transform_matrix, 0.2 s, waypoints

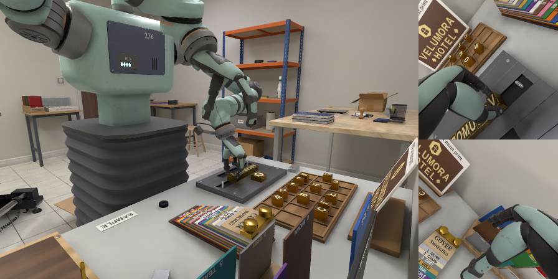R 467 -86 250, 0 0 -100, 100 0 0, 81, tips 13 -10 103, 18 89 104, 3 90 105. L 323 141 42, -12 0 -99, -99 1 12, 11, tips 13 -24 104, 13 -57 105, 5 -37 53. Base. Camera 713 -421 303, -64 74 -22, 76 65 0
right matrix: 0.000 1.000 -0.003 0.467 1.000 0.000 -0.001 -0.086 -0.001 -0.003 -1.000 0.250; gripper: 0.081; thumb: 0.013 -0.010 0.103; index: 0.018 0.089 0.104; middle: 0.003 0.090 0.105
left matrix: -0.009 -0.993 -0.118 0.323 -1.000 0.009 0.003 0.141 -0.002 0.118 -0.993 0.042; gripper: 0.011; thumb: 0.013 -0.024 0.104; index: 0.013 -0.057 0.105; middle: 0.005 -0.037 0.053
base: 0.000 0.000 0.000

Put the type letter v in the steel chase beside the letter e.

right matrix: 0.000 1.000 -0.003 0.467 1.000 0.000 -0.002 -0.086 -0.002 -0.003 -1.000 0.250
left matrix: -0.009 -0.995 -0.097 0.324 -1.000 0.009 0.004 0.142 -0.004 0.097 -0.995 0.040; gripper: 0.000; thumb: 0.014 -0.035 0.101; index: 0.014 -0.045 0.102
